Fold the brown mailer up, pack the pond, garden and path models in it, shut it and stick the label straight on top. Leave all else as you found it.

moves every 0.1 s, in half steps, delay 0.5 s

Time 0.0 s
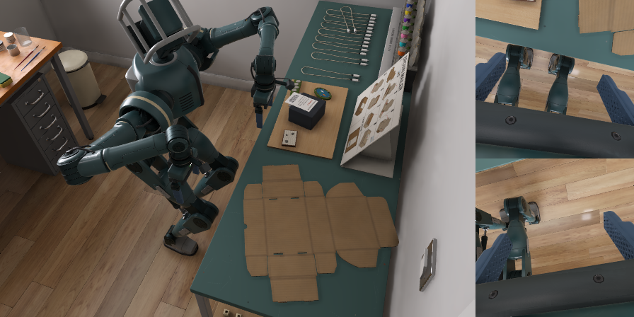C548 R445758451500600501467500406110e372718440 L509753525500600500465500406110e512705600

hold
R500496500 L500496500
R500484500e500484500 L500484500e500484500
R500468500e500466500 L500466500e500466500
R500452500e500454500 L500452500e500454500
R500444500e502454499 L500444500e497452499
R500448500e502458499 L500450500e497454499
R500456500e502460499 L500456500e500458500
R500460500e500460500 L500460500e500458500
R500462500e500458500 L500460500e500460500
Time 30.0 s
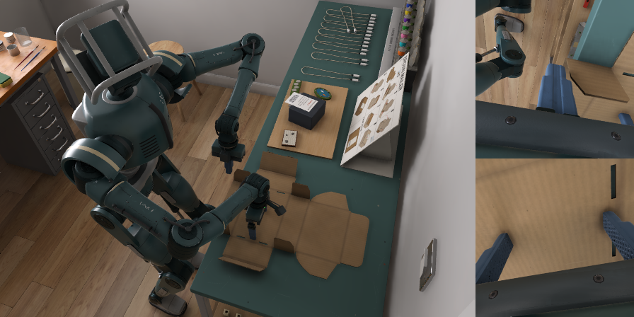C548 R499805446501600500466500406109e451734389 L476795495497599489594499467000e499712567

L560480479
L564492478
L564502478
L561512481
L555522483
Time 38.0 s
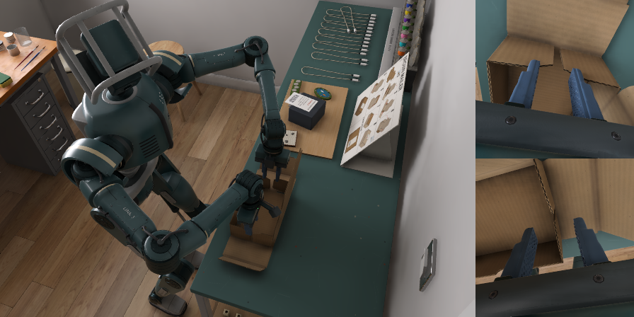C548 R493780425500600500466500406041e441720373 L513788481496599488594500466036e502708557

R481544424514500498500
R486568443515500495500
R497580478521500493500
R506580506530500489500
R513566527534500487500
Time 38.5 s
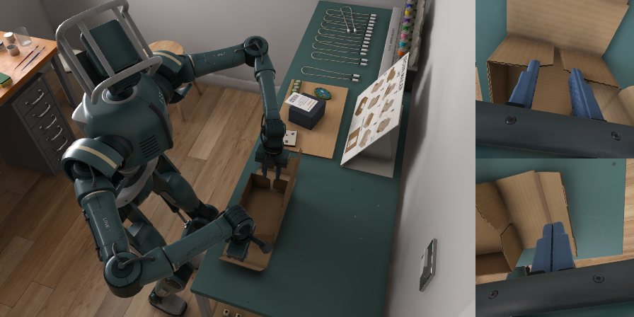C548 R487780401504599509466510406000e421720359 L513788481496599488594500466036e502708557

R515548535534500487500
R517528541532500488500
R516516539529502491500
R512506526517500495500
R507502510508500498500
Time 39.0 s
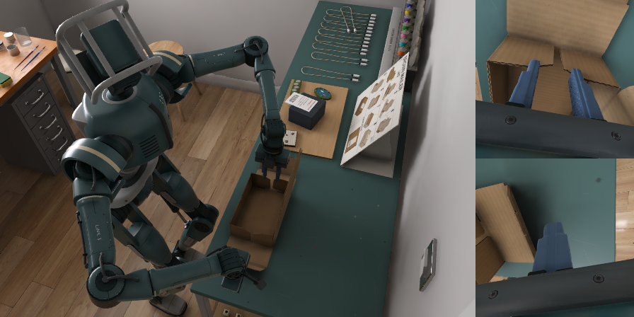C548 R485798393511595529468531411000e409727356 L513788481496599488594500466036e502708557

hold
hold
hold
hold
R502504499
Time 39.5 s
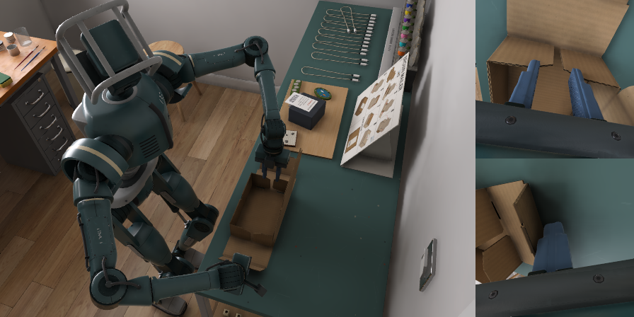C548 R488803401518585550471553420000e408735357 L513788481496599488594500466036e502708557

hold
hold
hold
L502502499500500500500
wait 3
L500500500500500500500
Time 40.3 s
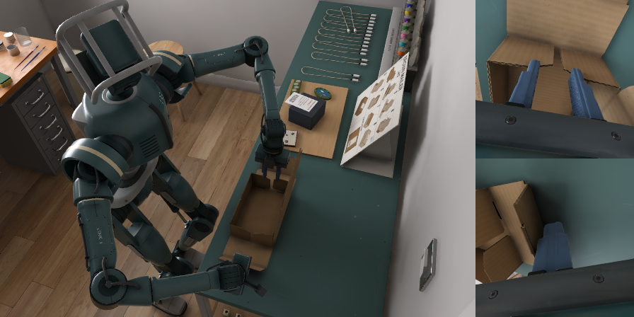C548 R488803401519585550471553421000e408735357 L513788481496599488594500466036e502708557

hold
hold
hold
hold
L500500500
hold
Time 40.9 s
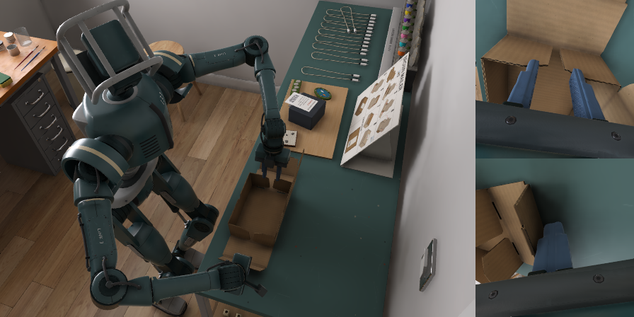C548 R488803402518585550471553421000e408735357 L513787481496599488594500466038e502708557

hold
hold
L499520503501500504503
L500534506505500509500
L498536507505500511500
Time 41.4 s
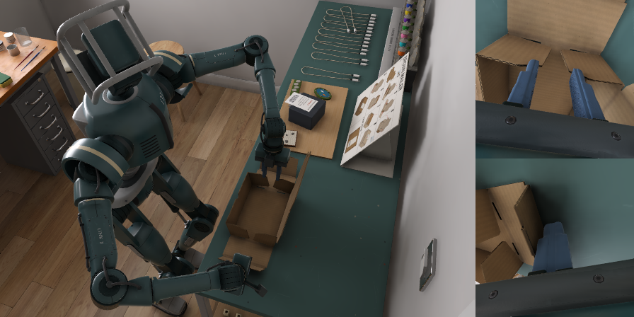C548 R488803401518585550471553421000e408735357 L513787481496599488594499466038e502707557

L500534506505500509500
L500534506504500507500
hold
hold
L504536505502500499477
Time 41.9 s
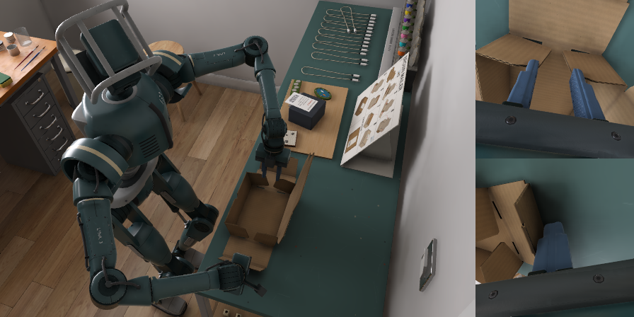C548 R488803402519585550471553421000e408735357 L512787481493599489594502466038e502708557

L506538505501500496500
L506540505500500494500
L505530503500500494500
L503524501
hold
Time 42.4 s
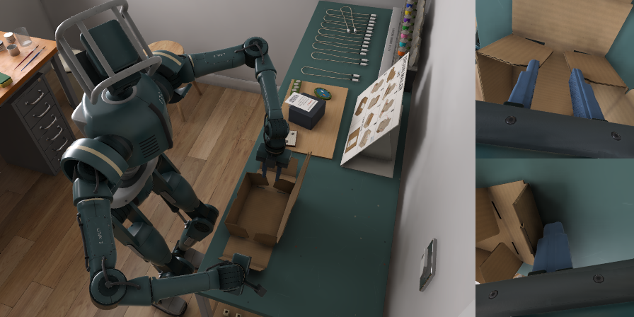C548 R488803402519585550471553421000e408735357 L512787481491599489594505466037e503709556

L503524501500500500500
hold
hold
L503522503
R503502501
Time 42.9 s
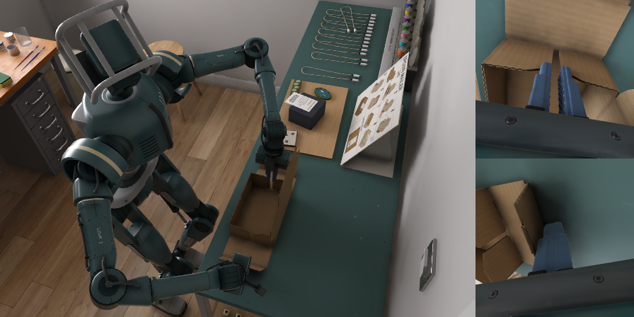C548 R488803402519585550471553421000e408735357 L513790481495599489594501466011e503709556

R505498511
R508492520
R511482522504500499500
R510476520508500498500
R510474518510500497500
R509476514510500497514
R509476516510500497500
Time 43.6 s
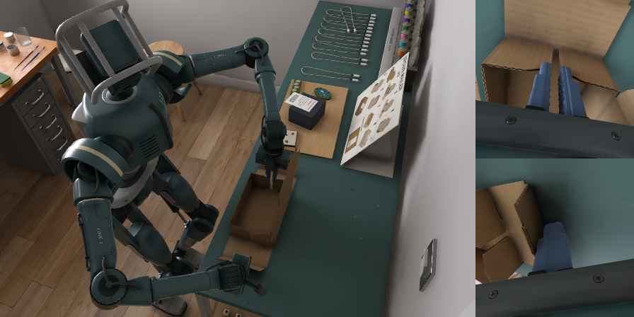C548 R488803402519585550471553421000e408735357 L513790481495599488594500466011e503709556

R510478518508500498528
R512480524506500498500
R512482526504500499526
R514486531
R515490535500500500522
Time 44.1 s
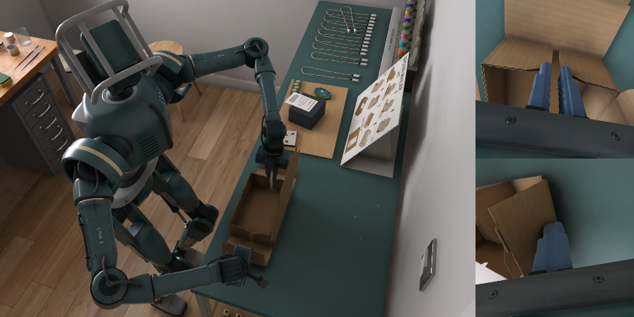C548 R490797407520581555472558424000e409734357 L513790481496599488594500466011e503709556

R518494543
R519496548500500500510
R521496552498500501500
R520498550494500502500
R519500540489502504500
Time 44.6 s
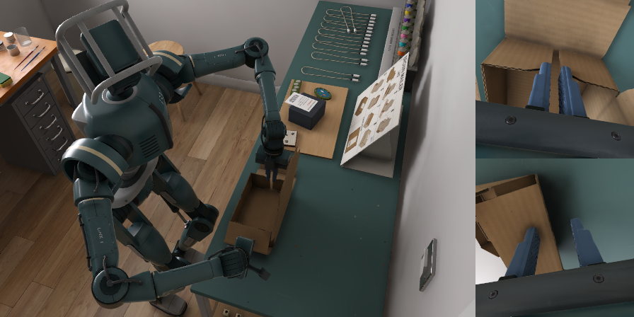C548 R492791413521578558473562426042e410734358 L513790481496599488594500466011e503709556

R516502531482504503500
R512504526480504502500
R509506522479504500493e533480513
R507510515477506499500
R506512505475506495500
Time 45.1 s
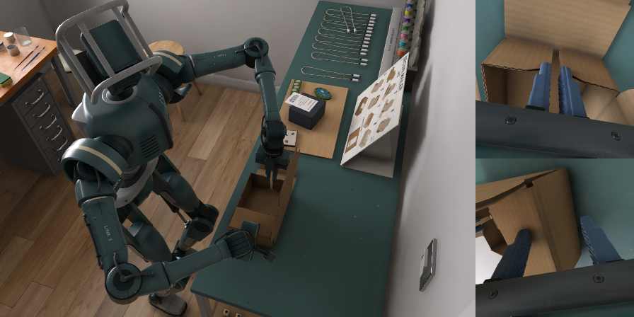C548 R496789425521580557473561425060e418735361 L513790481496599488594500466011e503709556

R504514499475506495500
R502514499475506495490
R502514499475504495500
R502514499475504495500
R501514497475504495500
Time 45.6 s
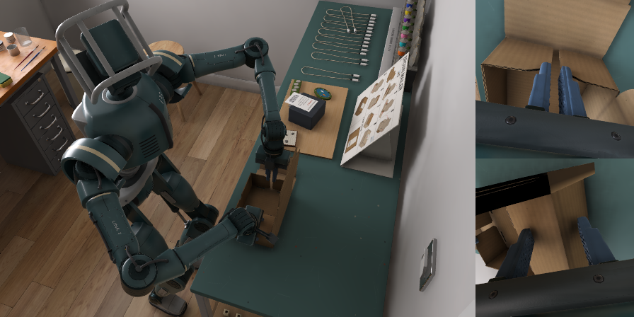C548 R499790431522588541470546417054e427731364 L513790481496599488594500466011e503709556

R501512497477504495489
R501514496479504494500
R501514497481502491500
R502514499481502491500
R499516498480502490507
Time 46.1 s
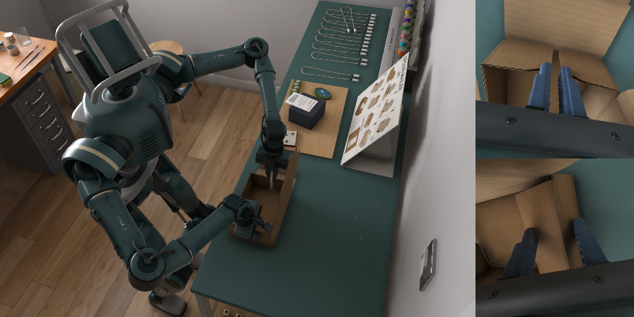C548 R499792431529594520468529410044e431729367 L513790481496599488594500466011e503709556

R499524498475502487500
R497532497472502486496
R499530498479500488500
R503524495491500490477
R500516487496500495500
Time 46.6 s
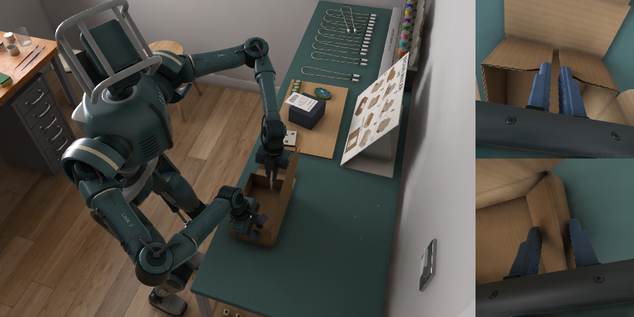C548 R499795430536593500466513407033e436729370 L513790481496599488594500466011e503709556

R500512485500500500490
R501510489501500502490
R500508487499500503490
R500510487499500503480
R501510491
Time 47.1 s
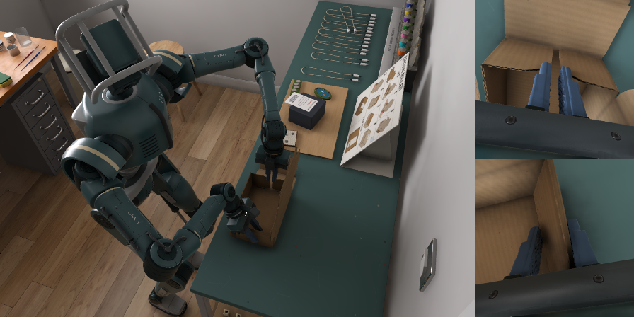C548 R498800430547587483466501406029e439732374 L513790481496599488594500466011e503709556

hold
hold
R503514497498502501497
R503522497496502501500
R503528497
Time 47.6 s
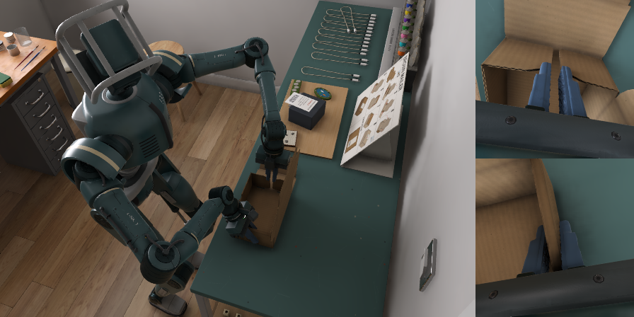C548 R497801428548586484467500406012e438733373 L513790481496599488594500466011e503709556

R503536495
R500542494499502504507
R500546494
R502544493
R503544491
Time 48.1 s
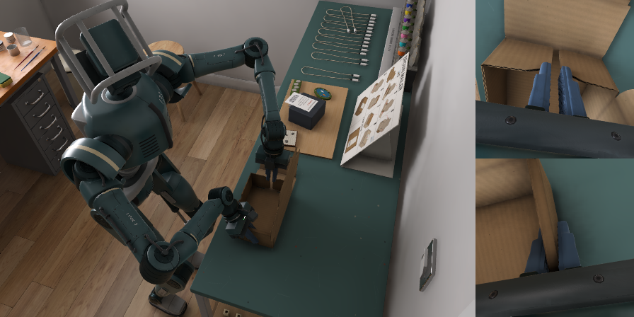C548 R497801428548586483467500406009e437733373 L513790481496599488594500466011e503709556

R503542491
R503542491
hold
hold
R505526496497502497504 L495490504503500501497
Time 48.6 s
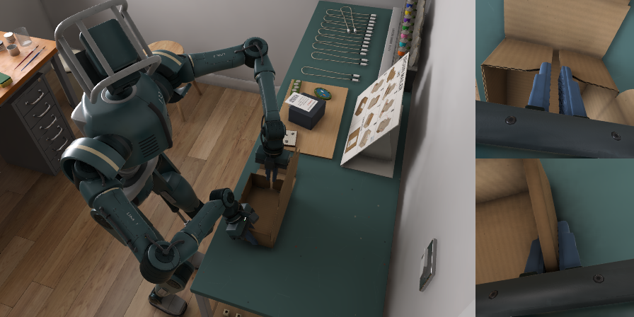C548 R497803428546587484466500406010e438734373 L513790481496599488594499466011e503709556

R508512500499502496500 L491460511503504501500
R508510500 L497458530499530498497
L513474555496558493500
L519492567493574492497
L522494569493576492500
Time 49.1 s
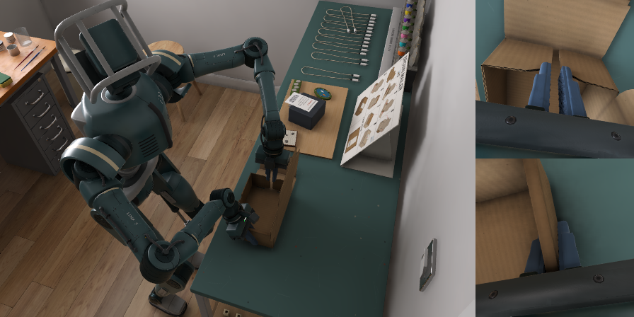C548 R497803428545588484467500406010e438734373 L513790482496599488594499466011e503709556

R506510498498502494500 L520494569495576491500e470498558
L520496569495576489500e467498556
L523500568495576489500
L529504564495576491500
L537514558495578491500
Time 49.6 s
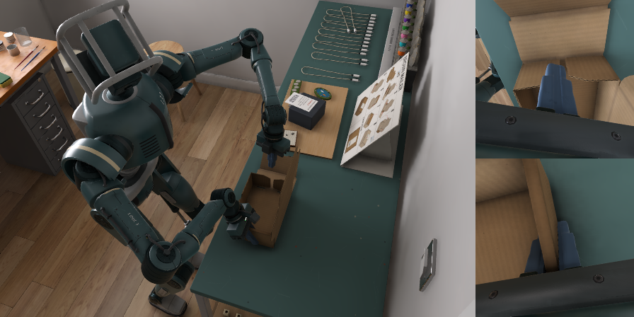C548 R497803428545588484467500406009e438734373 L514783493496599487573494432000e499707568

L546524546495576489500
L552534532495568491500
L552544517494556494500
L531560499483534499500
L508572485473512506500e503536495
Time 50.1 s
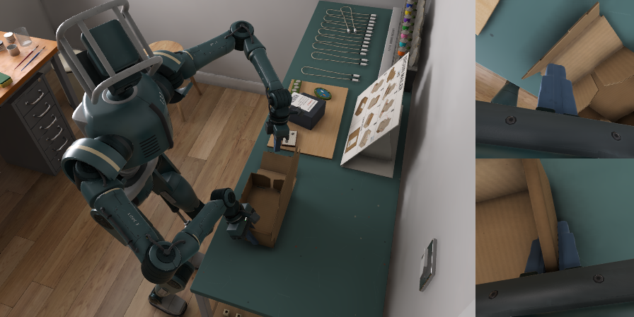C548 R497803428545588484466500406009e438734373 L520782510495599485513485402000e490708582

L491566471466502511500e499536498
L486548462466500511500
L487528458468500510500
L487514460472500511500
L492504475481498506500
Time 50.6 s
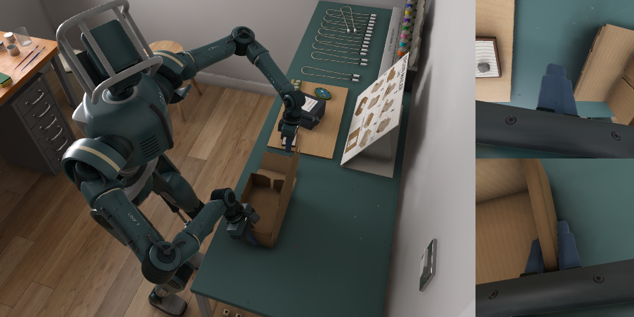C548 R497803428545588484466500406009e438734373 L530793515491597477467475409000e490713582

L497502490492498502500
hold
hold
hold
hold
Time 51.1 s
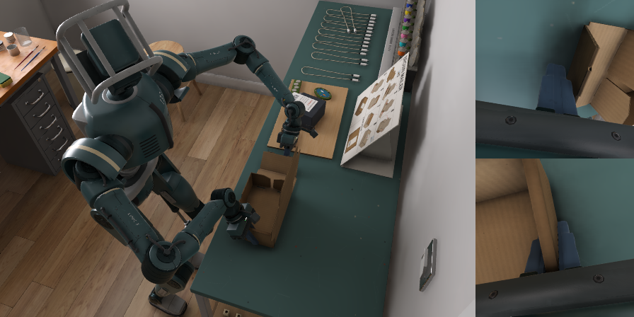C548 R497803428545588484466500406009e438733373 L527802506482586451471448420000e490722581

L500500500
L497500499
hold
L500502500
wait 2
L497496490
L494492481
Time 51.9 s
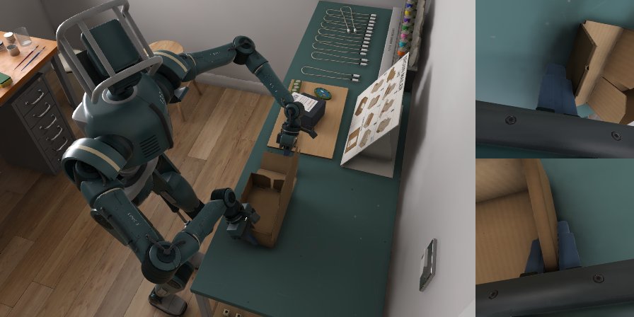C548 R497803428545588484466500406009e438733373 L526802506482585450471447420000e490723582

L492482475496502501500
L493476479492500502500
L495472483490500503500
L497474484491500505514
L497476482491500505500
L493478479490500503525
L491480478
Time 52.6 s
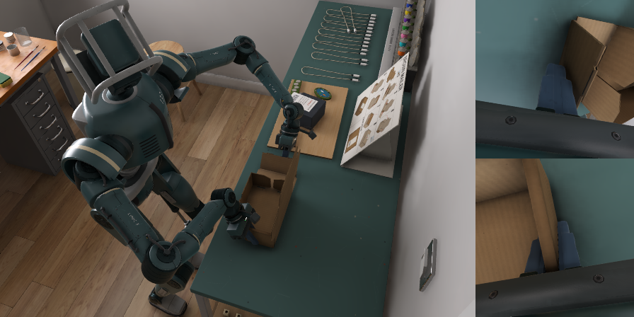C548 R497803428545588484466500406009e438733373 L525800503482584450471446421000e490722581

L490482474496500501520
L490484468
L489488464500500500519e514490483
L487492458
L484496450500500500510
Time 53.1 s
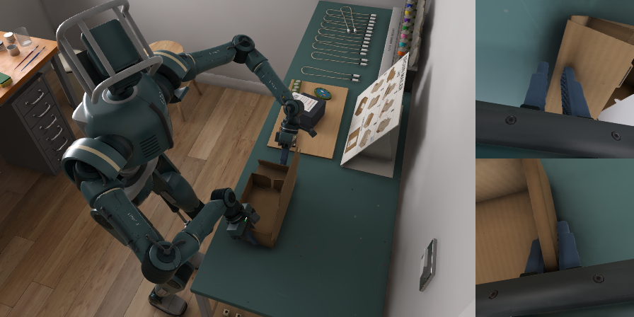C548 R497803428545588484466500406009e438733373 L524793499480580443473439425022e490722582

L481498447503500501500
L482498449506500498500
L487498460511500495500
L490502469513498489500
L494502475515496487500
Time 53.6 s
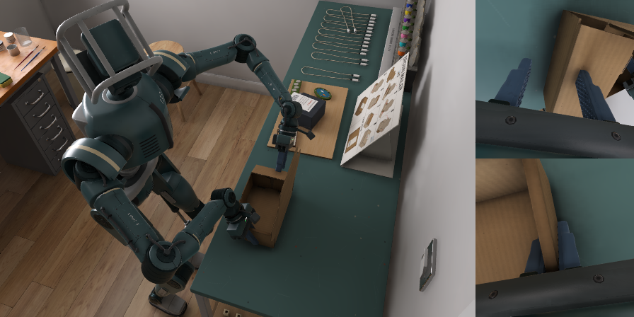C548 R497803428545588484466500406009e438733373 L521789491480579442473438426056e492720580

L493504477517496486493
L495508485517496486500e517470467
L498512494516494483500
L502514499515494481500
L502514499515494481491
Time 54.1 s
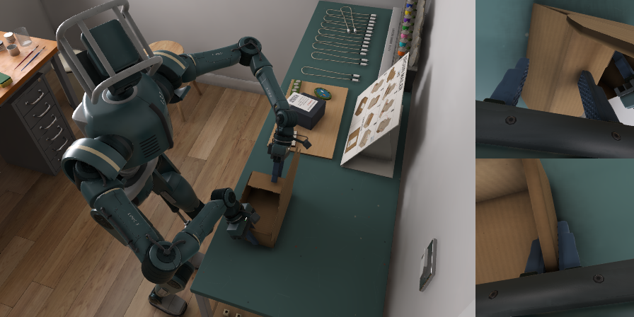C548 R497803428545588484466500406009e438733373 L517788479483583447471444422060e496718572

L501514502517496480500
L501514502517496480497
L501514502516496483500
L501512502516496483490
L501512504512496479500
